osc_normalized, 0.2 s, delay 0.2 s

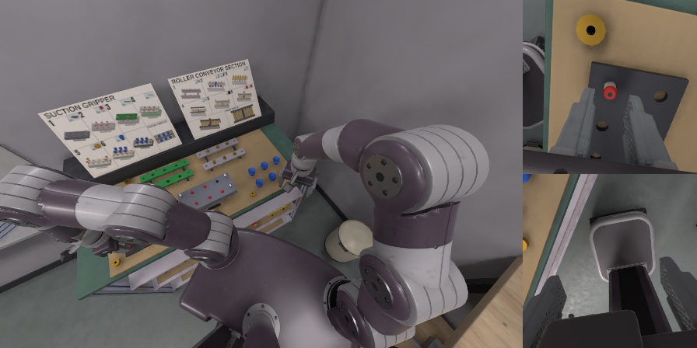R 347 36 1062, 0 0 -100, 0 -100 0, 94. L -64 573 917, 1 0 -100, 61 79 0, 30. Base. Camera 5 30 1631, 51 21 -83, 38 -92 0

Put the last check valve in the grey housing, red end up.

[-0.001, 0.002, 0.000, 0.000, 0.000, 0.000, -1.00, 0.002, 0.000, -0.057, 0.000, 0.000, 0.000, 0.36, 0.000, 0.000, 0.000]
